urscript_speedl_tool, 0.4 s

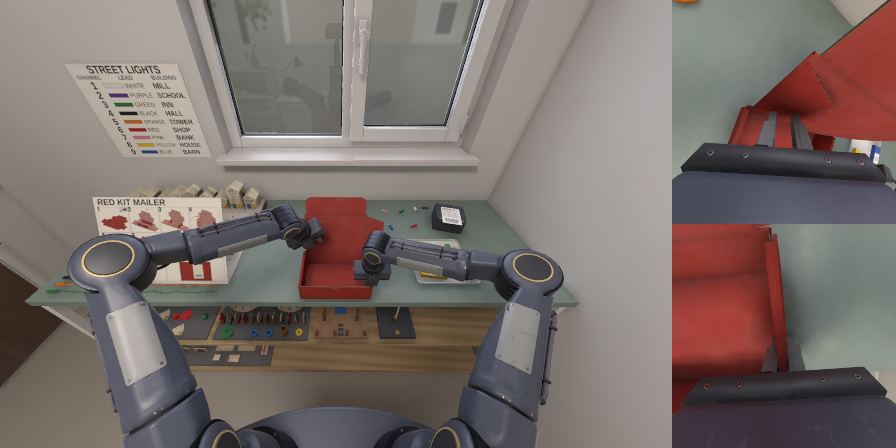R 112 655 458, 0 98 17, 100 0 -1, 9. L -70 539 550, 25 81 53, 88 -42 22, 20. Base. Head 0 40. Camera 1411, 0 64 76, 100 0 0

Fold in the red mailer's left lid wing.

speedl(in_tool([0.000, 0.000, 0.000, 0.00, 0.00, 0.00]), a=5) # right
rq_move(255) # right
speedl(in_tool([0.010, 0.001, 0.007, 0.00, 0.00, 0.00]), a=5) # left
rq_move(209) # left
set_base([0.000, 0.000, 0.000])
set_head([0.00, 0.00])
